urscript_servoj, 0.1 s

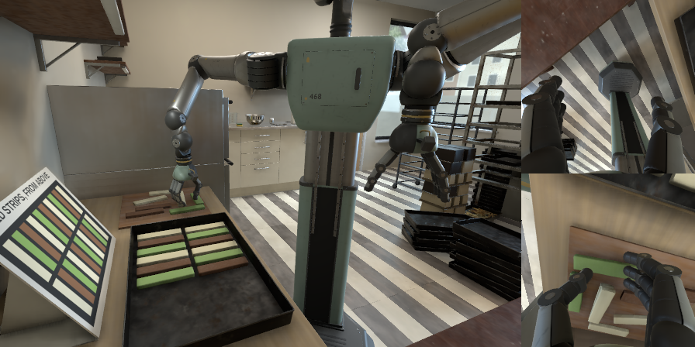R joints 73 121 -121 122 -50 -15 116, 101 -534 73, -7 0 -100, 85 -53 -6, 45, tips 0 -32 145, 23 31 146, 0 31 147, -23 31 146. L joints 126 38 -124 140 -63 11 -84, 360 174 276, 0 0 -100, 0 -100 0, 126, tips 0 76 145, 23 -74 147, 0 -74 147, -23 -74 147. Torso joints 836. Base. Camera 1014 14 472, -93 -25 -27, -27 96 2
servoj([1.2825, 2.1082, -2.1188, 2.1329, -0.8651, -0.2657, 2.0209]) # right
rq_move(164) # right
set_thumb([0.000, -0.032, 0.145]) # right
set_index([0.023, 0.031, 0.146]) # right
set_middle([0.000, 0.031, 0.147]) # right
set_ring([-0.023, 0.031, 0.146]) # right
servoj([2.2019, 0.6629, -2.1678, 2.4354, -1.0920, 0.1872, -1.4730]) # left
rq_move(0) # left
set_thumb([0.000, 0.076, 0.145]) # left
set_index([0.023, -0.074, 0.147]) # left
set_middle([0.000, -0.074, 0.147]) # left
set_ring([-0.023, -0.074, 0.147]) # left
set_torso([0.836])
set_base([0.000, 0.000, 0.0000])

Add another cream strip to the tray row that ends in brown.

servoj([1.2873, 2.2118, -2.1503, 2.0304, -0.8057, -0.1729, 1.9855]) # right
servoj([2.1985, 0.6612, -2.1690, 2.4336, -1.0912, 0.1839, -1.4735]) # left
set_torso([0.837])
set_base([0.000, 0.000, -0.0002])
